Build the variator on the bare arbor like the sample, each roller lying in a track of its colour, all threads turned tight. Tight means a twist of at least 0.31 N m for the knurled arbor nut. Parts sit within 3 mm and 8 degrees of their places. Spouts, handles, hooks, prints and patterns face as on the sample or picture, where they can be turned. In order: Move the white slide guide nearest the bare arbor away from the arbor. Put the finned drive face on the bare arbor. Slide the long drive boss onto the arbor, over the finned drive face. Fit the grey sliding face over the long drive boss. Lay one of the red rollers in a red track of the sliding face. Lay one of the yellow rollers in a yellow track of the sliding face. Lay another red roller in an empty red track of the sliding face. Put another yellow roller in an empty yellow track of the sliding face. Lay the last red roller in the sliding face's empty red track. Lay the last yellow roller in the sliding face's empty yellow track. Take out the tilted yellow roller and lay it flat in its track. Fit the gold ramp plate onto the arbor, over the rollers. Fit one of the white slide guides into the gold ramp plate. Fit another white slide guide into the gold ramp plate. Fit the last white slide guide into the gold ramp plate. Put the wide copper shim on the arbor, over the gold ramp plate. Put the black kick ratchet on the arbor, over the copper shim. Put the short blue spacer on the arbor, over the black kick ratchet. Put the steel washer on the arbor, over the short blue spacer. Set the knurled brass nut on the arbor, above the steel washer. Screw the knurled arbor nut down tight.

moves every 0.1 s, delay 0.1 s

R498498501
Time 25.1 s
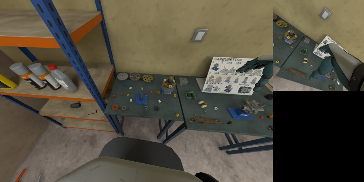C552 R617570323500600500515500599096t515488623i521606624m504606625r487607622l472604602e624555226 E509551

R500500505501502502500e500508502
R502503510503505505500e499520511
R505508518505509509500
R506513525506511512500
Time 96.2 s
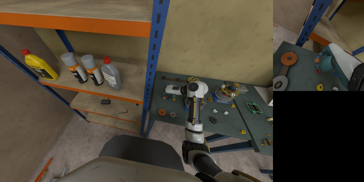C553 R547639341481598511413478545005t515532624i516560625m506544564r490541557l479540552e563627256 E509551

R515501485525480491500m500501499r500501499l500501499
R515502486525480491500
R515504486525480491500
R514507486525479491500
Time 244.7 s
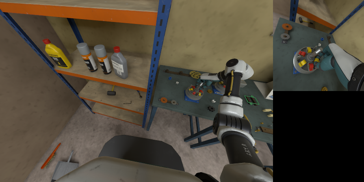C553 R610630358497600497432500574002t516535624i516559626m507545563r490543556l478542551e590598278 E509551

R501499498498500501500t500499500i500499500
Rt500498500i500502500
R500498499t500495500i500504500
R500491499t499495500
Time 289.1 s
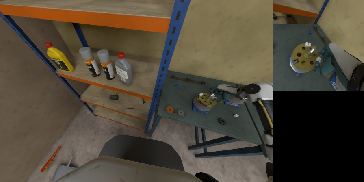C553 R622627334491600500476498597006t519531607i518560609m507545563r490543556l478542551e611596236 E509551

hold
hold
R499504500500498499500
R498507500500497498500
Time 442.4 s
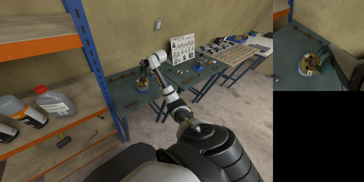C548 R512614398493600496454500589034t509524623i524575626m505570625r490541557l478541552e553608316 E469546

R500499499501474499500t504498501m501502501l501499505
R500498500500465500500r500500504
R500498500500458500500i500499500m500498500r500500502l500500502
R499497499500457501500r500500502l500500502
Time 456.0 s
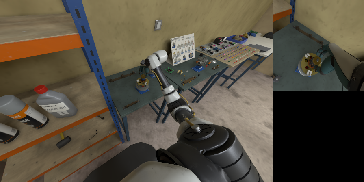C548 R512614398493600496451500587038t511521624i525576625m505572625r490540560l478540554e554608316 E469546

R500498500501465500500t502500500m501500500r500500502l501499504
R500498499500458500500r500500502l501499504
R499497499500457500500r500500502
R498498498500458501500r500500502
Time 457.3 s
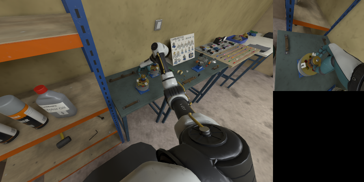C548 R512614398499600493401500515037t515520624i524573625m507573625r490540566l479539560e547594328 E469546

Rt500504500i500495500m500495500
Ri500495500m500499500
R500498498500501499500t500499500i500499500m500499500
R500498498500505499500t501514497i499493498m499492497r500500499l500500499
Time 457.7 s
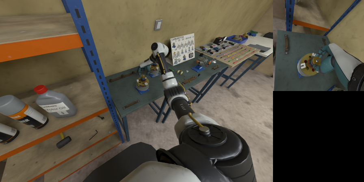C548 R512614398499600494401500515029t515524624i524567626m507569626r490540566l479539560e548594327 E469546

R500499498500511500500t503529490i498486495m499485494r500500497l501500497
R501499499500522500500t505539484i497481493m499480491
R501498499500531500500t505537484r500500497
R501498499500539500500t506537484i497480493m499480491r500500497l501500497
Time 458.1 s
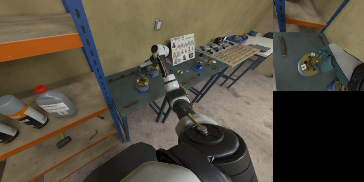C548 R512614398498600493406501533025t513527624i524566625m506567625r490540563l479539557e551597325 E469546

R501498499500543500500m499479491
R501498500500543500500t512536484r500500497
R501498500500540500500t516536484m499478490r500500497l500500498
R502498501500531499500t519536485l500500498
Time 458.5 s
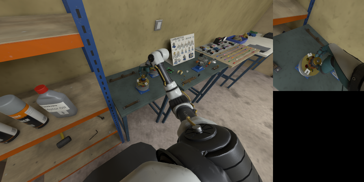C548 R512614398494600495434500575022t504528622i525563625m507568625r490540560l480539554e556604319 E469546

R503498500500522499500t521536485r500501498l500501498
Rt521536484i496480492m499480491
R500498497t521536484m499482492l500501499
Rt522536484i495479492r499501499l500501499
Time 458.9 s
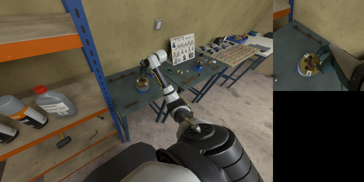C548 R512614398493600496454500589020t505530622i526565625m506565624r491540558l479540552e553608316 E469546

hold
R499498497500502500500t523536483i494478491r499501499l500501499
hold
hold
Rt524536483i496476491m500483492r500502499l500501500
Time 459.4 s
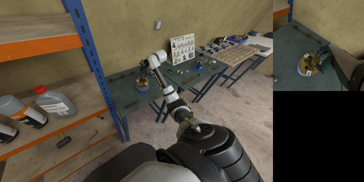C548 R513614398494600497455500589020t508530623i524567625m505563624r490541557l478541551e553608316 E469546

R495498495499502500500t520535483i497474490m501488494
R494498495499507500500m501490495
R493498495499516500500t518534483i495472489
R493498494500526501500
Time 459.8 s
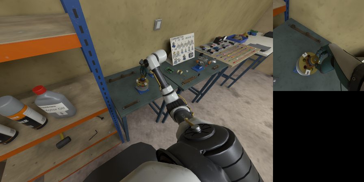C548 R513614398494600497461500592018t512531623i525568626m506560623r490543556l478542551e552608315 E469546

R493498494500535501500t508533485i497478492m499488494
R490498495500541501500
R489497496499542500500t508528486m500496498
R489498497499541500500t512527487i497474491m500493498
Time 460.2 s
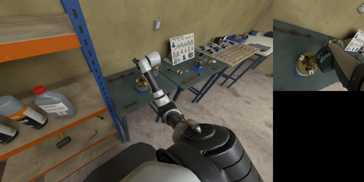C548 R513614398493600501506500600004t506541619i524567625m505552619r490543556l478542551e540613314 E469546

R490499497499534500500
R490501497500524501500t512522490
R490501497500513501500t512522489i497477492m499488496
Rt513522489i497477492m499487495
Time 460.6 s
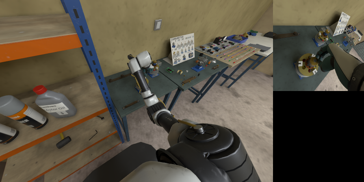C548 R513614398495600504545499589000t505546618i523563625m506555621r490543556l478542551e525614313 E469546

R490501497499501501500t513522489i497476491m500486494
R491501497t514523489m501485494
Ri498475490
Rt512522489i499476490
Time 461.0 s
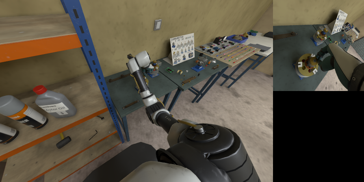C548 R513613398495600504549499587000t507547619i521562626m508555623r490543556l478542551e523614314 E469546

R491500498t510512495i500484494m498492496r500499502l501499501
R494498498t508489503i499501498m500507500r500499504l501498505
R496496498t505474505i495513499m499518501r500497507
R499494498t508470505i499514499m500519502r500498507
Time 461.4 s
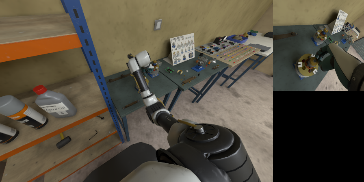C548 R514613398495600504549499587000t506546619i524563625m507559623r490542559l479540554e524613314 E469546

R499494499t508468505i500513500m499513502r500499505
R501496500t510478502i500505501r500500502l500500502
R499497500t504496500r500500502
R497497498t501504500i500499500
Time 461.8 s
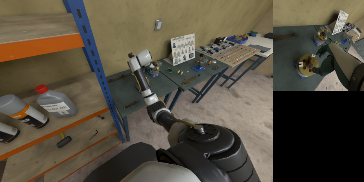C548 R515612399494600503548500588050t516511624i524577625m506575625r490540565l478540557e526613315 E469546

Rt498507500l500500501
R497497498i500499500l500500501
Rt499502500
hold
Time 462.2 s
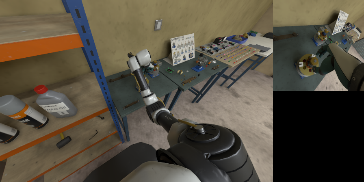C548 R513612398494600503548500588043t515517624i524576625m506575625r490540566l478540558e525613315 E469546

Rl501499501
R499499498500496500500i500501500m500502500
R498499498500489500500t500499500
R497499498500480500500m500501500
R496499499501472500500
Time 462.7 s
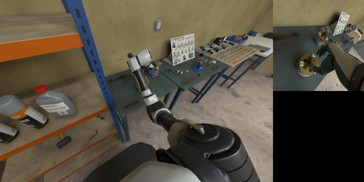C548 R513612398493600502543501590043t515518624i524576626m506576625r490540566l479539559e526613315 E469546

R495500498500467500500
R494500499500465500500
R495501498500464500500
R497503498501464501500
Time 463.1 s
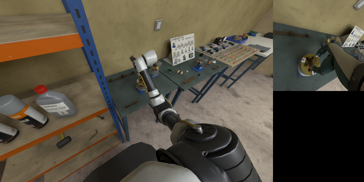C548 R511612398494600500504501600044t515517624i524576626m506576625r490540566l479539559e536613315 E469546

R499504497500467501500
R500503498500474501500
R500501498500483501500
hold
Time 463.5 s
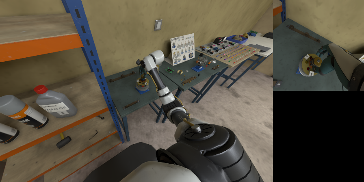C548 R511614398494600497462501593044t515517624i524576626m506576625r490540566l479539559e549610316 E469546

hold
hold
hold
Rt500505500i500494500m500495500
R499498499501500499500
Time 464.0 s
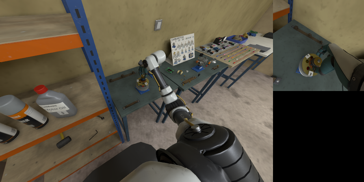C548 R511615398494600497456500590044t515517624i524576626m506576625r490540566l479539559e551609316 E469546

Ri500494500m500495500
R499498498t500504500i500494500m500495500
Rt500504500i500494500m500495500
Rt500504500i500494500m500499500
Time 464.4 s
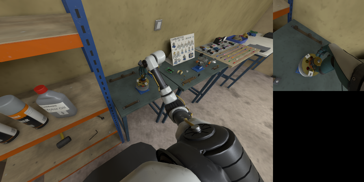C548 R511615398494600498456500590033t515522624i524569626m506571626r490540566l479539559e551610316 E469546

Rt500504500i500494499
Rt500499500i500496500
R500498499500505500500t501512497i499493498m500491497r500500499l500500499
R500498499499510501500t502523493i498488496m499486495r500500497l500500497
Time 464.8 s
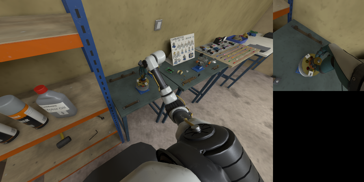C548 R511615397494600498456500590028t515525625i524564626m506571626r490540566l479539559e551610315 E469546

R499498499499517501500t503529490i498485495m499484494l501500497
R500498499500522500500t503524492i498489496m499486495r500500497
R500498499500521499500t504527490i498488495m500485494r500500497l501501498
R500498499500517499500t505530488i497487495m500483493l500500498
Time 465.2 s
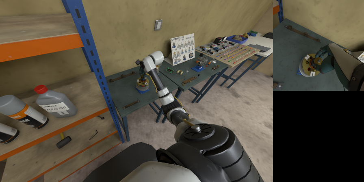C548 R510615398493600498474500597023t513527624i524561625m506569625r490540563l479539557e547612315 E469546

R501498500500510499500t507533486i497486494m499480492r500500497l500500498
Ri497487495r500500497l500500498
Rt510533487l500501498
Rt510533486r500501497l500501498
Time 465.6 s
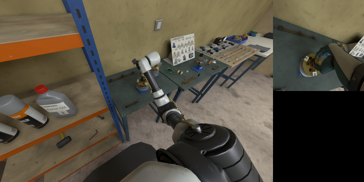C548 R510615398493600499489500599022t511528623i524560624m506569625r490540560l479540554e541613314 E469546

hold
R502498500500503500500
R502498500500507500500t511533486r500501499l500501499
R502498500500513500500
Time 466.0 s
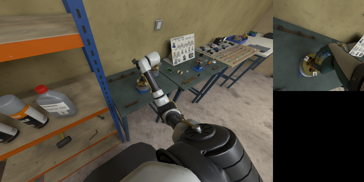C548 R510615398493600499490500600020t514529623i524559624m506569625r490541557l479541552e541613314 E469546

R504498500500518499500t502531487i498486495m499477491r499501499
R505497498500520499500t495520491i498488495m500480492r499501499
R505497495500517499500t494512495i498487495m500481492r500502499
R505498495500512499500t495513494m499481492
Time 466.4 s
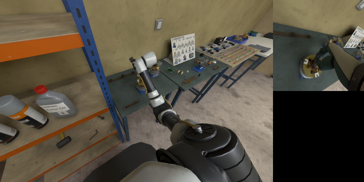C548 R510615398492600501511500599000t525549617i523554623m507565625r490542556l478541551e536614313 E469546

R505498495t495514494i497486495m497480492
Rt495514493i497485494m496479491
Rt495515492i497483493
Rt495515492i497482492m498477490
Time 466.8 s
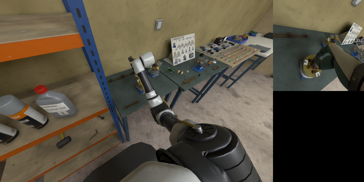C548 R510614398492600502518499598000t525550618i523556625m506566626r490543556l478541551e533615312 E469546

R506499495499502499500
R506499495499505499500
R507499494499510498500i501481492
R507499493499516498500
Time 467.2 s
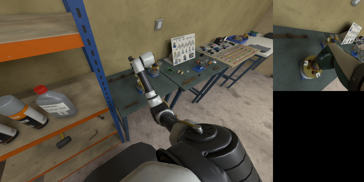C548 R510614398492600503521499598000t523551618i518556625m503564626r490543556l478541551e532614312 E469546

R506499493498520498500
R504499493498519499500t494515491m503478489
R503500493498515499500t494516491
R503501493499509499500m500477489
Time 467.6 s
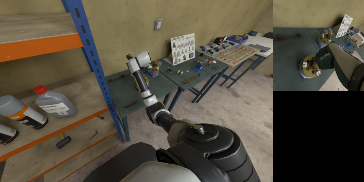C548 R511614399493600504541499591000t527550618i524554625m508565627r490543556l478541551e525614312 E469546

hold
Rt493517491i495482492m496476489
R502501493
hold
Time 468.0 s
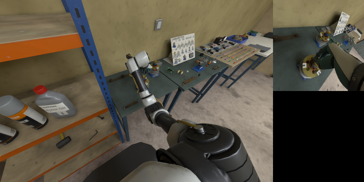C548 R511614399493600505546499589000t528550618i525556626m501564626r490543556l478541551e523613312 E469546

R500500495t493512494i495484493m504479490r499500501
R500499496t489496501i498497497m503489494r500498503l500499501
R500497497t490475506i500514500m502504498r500499505l501498506
R500495497t488468506i501515500m501511499r500498506l500498505
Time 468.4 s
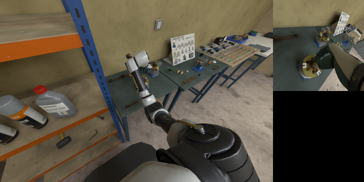C548 R511614399494600504546499589000t527550618i524557625m505565626r490542558l478541552e523613313 E469546

R500493498t486464506i501516500m501512499
Rt485470502i499509500m502509500r500500502l500500502
R500497501t494488500m501502500r500500502
Rt500501500r500500502l501500502
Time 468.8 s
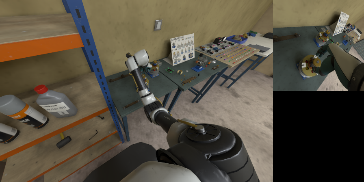C548 R511612400494600503546500589048t513513624i524574625m506577625r490541563l478539557e522612315 E469546

R499497499500497500500t503507500i500501500r500500502
R500497497500491500500r500500502l500500502
R501497496500483500500l500500501
R503498496500475500500r500499501
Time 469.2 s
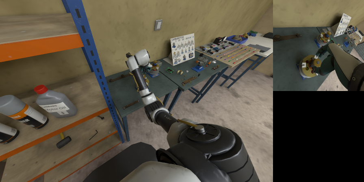C548 R511612400494600503540500592043t514517624i524575625m506576625r490541565l478539559e523612315 E469546

R503499495500469500500
R503499495500467501500
R501501496500467501500
R500503497500467501500
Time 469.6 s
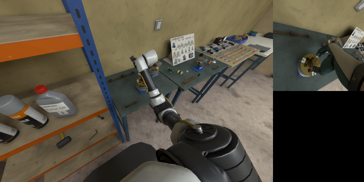C548 R512612398493600500502500600043t515518624i524575625m506576625r490540566l478539559e535613315 E469546

R499504498500471501500
R500503498501478501500
R500501499501486500500
R500500499500493500500
